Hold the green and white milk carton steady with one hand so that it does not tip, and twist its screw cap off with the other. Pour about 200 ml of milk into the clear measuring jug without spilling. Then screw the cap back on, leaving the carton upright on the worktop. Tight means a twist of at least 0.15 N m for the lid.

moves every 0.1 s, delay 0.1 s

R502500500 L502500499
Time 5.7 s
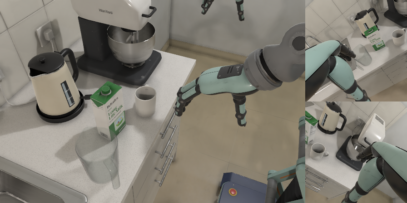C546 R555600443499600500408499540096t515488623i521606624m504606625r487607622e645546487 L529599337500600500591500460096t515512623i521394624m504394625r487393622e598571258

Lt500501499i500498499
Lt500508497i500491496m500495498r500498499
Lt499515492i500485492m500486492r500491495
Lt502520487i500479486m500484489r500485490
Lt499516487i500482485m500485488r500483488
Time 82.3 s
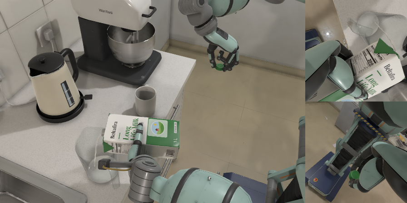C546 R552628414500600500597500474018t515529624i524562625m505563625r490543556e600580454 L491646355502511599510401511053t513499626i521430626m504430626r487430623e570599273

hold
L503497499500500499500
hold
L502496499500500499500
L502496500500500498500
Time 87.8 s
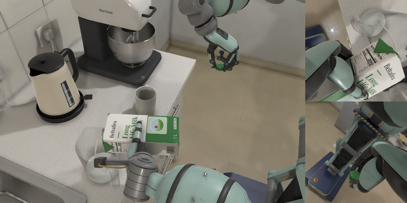C546 R552628414500600500597500474019t514529624i524562625m506563625r490543556e600580454 L491645356503512599503401512053t514499626i521430626m504430626r487430623e569598275

hold
hold
hold
hold
hold
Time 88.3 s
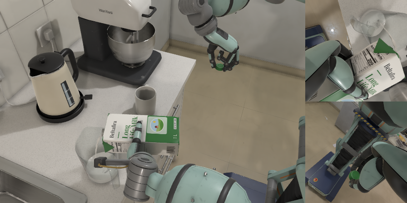C546 R553628414500600500597500474019t514529624i524562625m506563625r490543556e600580454 L491645356503512599503401512053t514499626i521430626m504430626r487430623e569598274

L503498500500500501500
L503500500501500504500
L502502499501500508500
Rt505527490 L501503498501499513500
L501504499501499516500
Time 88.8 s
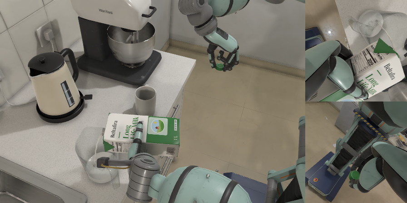C546 R552628414500600500597500474019t514529624i524562625m506563625r490543556e600580454 L491646356502511599512401510053t514499626i521430626m504430626r487430623e571600272

L501502499501500518500
L500497499501500518500
L499490499501499516500
L498485500501499514500
L499487500501500510500
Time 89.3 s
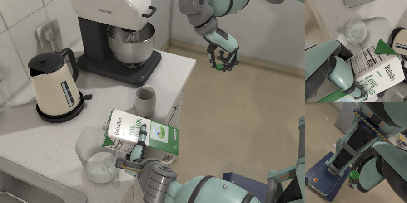C546 R553628414500600500597500474019t516529624i524562625m506562625r490543556e600580454 L489645356498509600543410508053t512499626i521431626m504430626r487430623e576602267

L500491499500500507500
L501495499
hold
hold
hold
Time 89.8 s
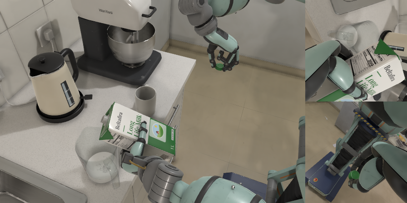C546 R552628414500600500597500474019t516529624i524562625m506562625r490543556e600580454 L488643356498508600551414508053t512499626i521431626m504430626r487430623e576602266

Rt502527490m500487494
L503498499500500500500
hold
L502497499
L501496500501500501500
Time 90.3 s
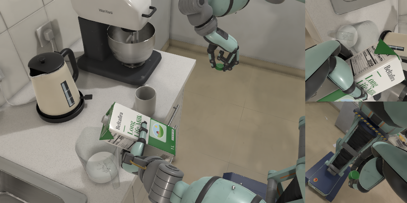C546 R553628414500600500597500474019t515529624i524562625m507563625r490543556e600580454 L488643356498508600552415508053t512499626i521431626m504430626r487430623e577602266

L499495500501500504500
L497494499501500508500
L495491498501500512500
L495489499501500514500
L498486501502501516500
